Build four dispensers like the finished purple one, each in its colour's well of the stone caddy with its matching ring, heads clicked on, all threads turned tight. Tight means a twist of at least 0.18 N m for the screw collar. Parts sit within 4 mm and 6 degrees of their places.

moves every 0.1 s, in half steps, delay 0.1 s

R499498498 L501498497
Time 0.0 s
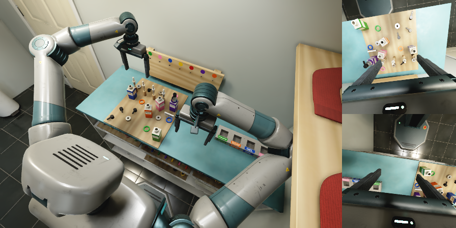C556 R528657325500600500411500545128e601617292 L458651423500600500411500545128e381597387

B500501504
B500504514
B499507528
B498510541
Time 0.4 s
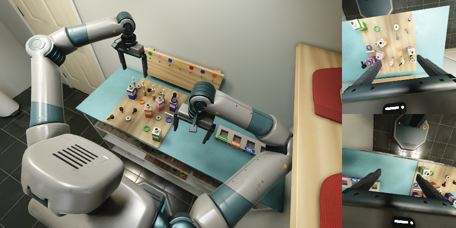C556 R526657328499600500410499543128e600617295 L453651423500600500410500543128e378597386

R493498499 B498514552
B497516560
L495498498 B497518567
B497518572
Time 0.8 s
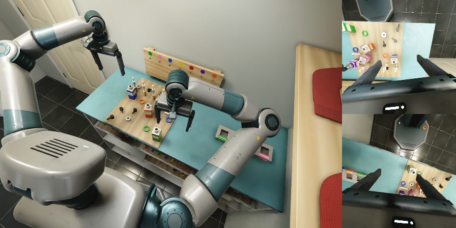C556 R505657341500600500404500527128e585617319 L416651423500600500404500527128e352597375

B497519573
B496518571
B497517566
B497515559
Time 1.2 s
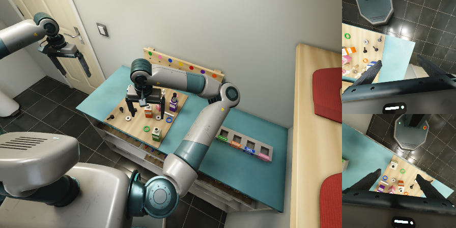C556 R474657353500600500400500505128e558617349 L370651413500600500400500505128e318597353

B498513550
B498510538
B499506525
B500503512
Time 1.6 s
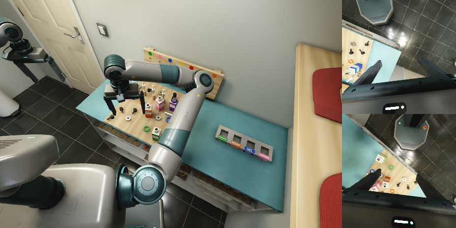C556 R454657356500600500400500491128e535617366 L343651401501600500400501491128e298597332

hold
hold
hold
hold
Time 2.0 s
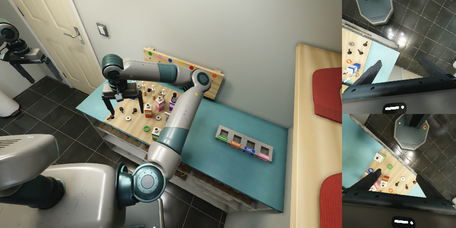C556 R453657357500600500400500490128e532617368 L341651401500600500400500490128e295597330

R513512517500504500460e527496486
R530526543500512500460e553486471
R555546577500532500460e575474453
R573560603502554500479e583490449
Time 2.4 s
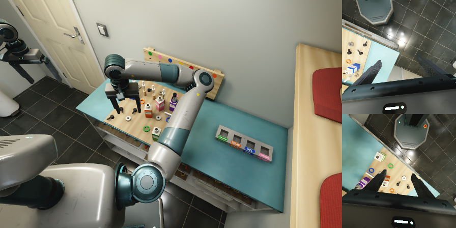C556 R455659361500600499400500494087e535616366 L341651400500600500401500490128e295597330

R584572620502570500500e576514455 L504498498
R589578629502578500500
R591580631502582500500
R591580631502582500500
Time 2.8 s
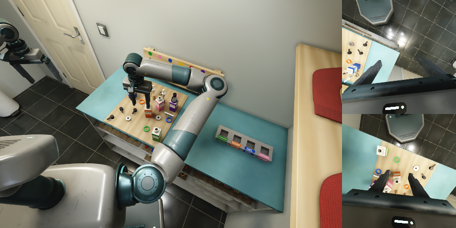C556 R470672382500600499407500536068e550618358 L341651401500600500400500490128e295597330

R589578629502582498500
R585576622502578498500
R575566607502564498500
R562554588504546498500
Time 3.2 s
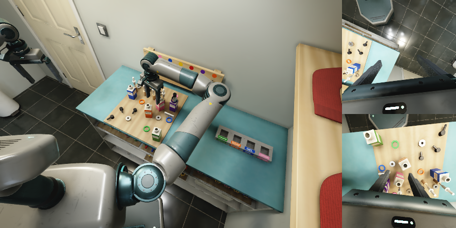C556 R482683400500600499427501568068e553624356 L341651401500600500400500490128e295597330

R544538564504528498500
R530526543
R516514524502506500500
hold
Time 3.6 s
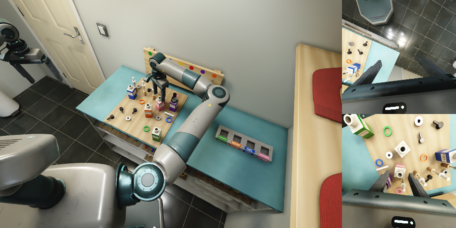C556 R489690411500600500439500579068e554629356 L341651401500600500400500490128e295597330

hold
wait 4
R498496496
hold
hold
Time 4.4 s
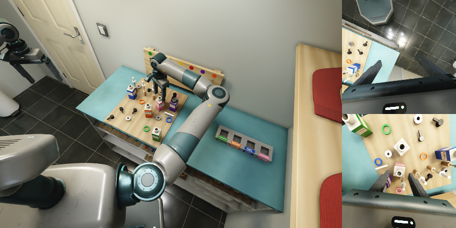C556 R489690412500600500439500580068e554629356 L341651401500600500400500490128e295597330

hold
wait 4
R500514498e496502504
R500532500
R500554500
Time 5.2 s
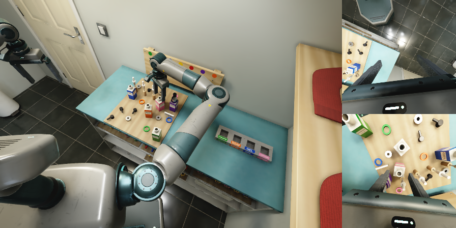C556 R489691412500600500439500580068e554629356 L341651401500600500400500490128e295597330

R500566500
R500566498
R500552498
R500532498
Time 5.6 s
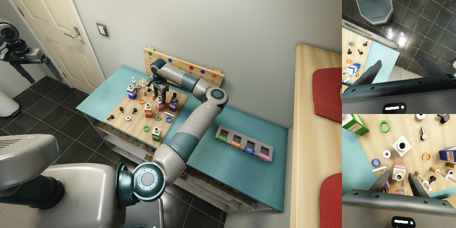C556 R489701412500600500439500580068e554634356 L341651401500600500400500490128e295597330

R500514498
hold
hold
hold
